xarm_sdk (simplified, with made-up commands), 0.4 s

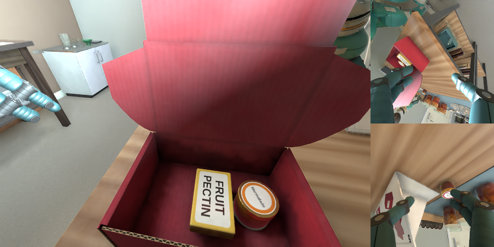R 559 -410 107, 25 -45 -86, 87 49 0, 71, tips 0 -45 146, 12 43 147, -12 43 147. L 407 197 144, -3 -64 -77, 78 47 -42, 76, tips 0 47 146, 12 -46 146, -12 -47 146. Base. Head -4 37. Camera 195 -6 258, 80 -6 -60, -7 -100 0
right.set_servo_cartesian([559.2, -409.7, 106.8, 179.9, 31.0, 119.2])
right.set_gripper_position(477)
right.move_thumb(0.0, -44.5, 145.6)
right.move_index(11.5, 43.3, 146.9)
right.move_middle(-11.5, 43.2, 146.8)
left.set_servo_cartesian([406.5, 196.7, 144.1, -151.5, 28.7, 135.7])
left.set_gripper_position(515)
left.move_thumb(0.0, 47.4, 145.6)
left.move_index(11.5, -45.7, 146.5)
left.move_middle(-11.5, -46.5, 146.4)
base.move(0.0, 0.0, 0.0)
head.move(-4.0, 37.0)

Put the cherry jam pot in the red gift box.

right.set_servo_cartesian([632.0, -437.8, 94.9, 179.5, 31.3, 119.2])
right.set_gripper_position(481)
right.move_thumb(0.0, -45.1, 145.5)
right.move_index(11.5, 43.7, 146.9)
right.move_middle(-11.5, 43.9, 146.7)
left.set_servo_cartesian([406.6, 196.8, 144.2, -151.5, 28.7, 135.7])
left.set_gripper_position(513)
left.move_thumb(0.0, 47.5, 145.6)
left.move_index(11.5, -46.0, 146.5)
left.move_middle(-11.5, -46.2, 146.4)
base.move(-0.1, -0.1, 0.0)
